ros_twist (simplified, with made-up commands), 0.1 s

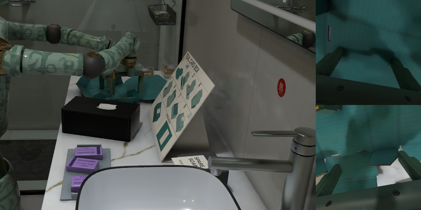R 629 -129 62, -4 0 -100, 100 -1 -4, 110. L 591 29 15, 0 0 -100, -4 -100 0, 96. Base. Camera -17 -1657 658, 43 82 -37, 89 -45 5

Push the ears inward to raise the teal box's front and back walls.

right_twist: {linear: {x: -0.079, y: 0.000, z: 0.052}, angular: {x: 0.01, y: 0.41, z: -0.03}}
right_gripper: {position: 0.110}
left_twist: {linear: {x: 0.000, y: 0.000, z: 0.000}, angular: {x: 0.00, y: 0.00, z: 0.00}}
left_gripper: {position: 0.096}
cmd_vel: {linear: {x: 0.000, y: 0.000}, angular: {z: 0.00}}
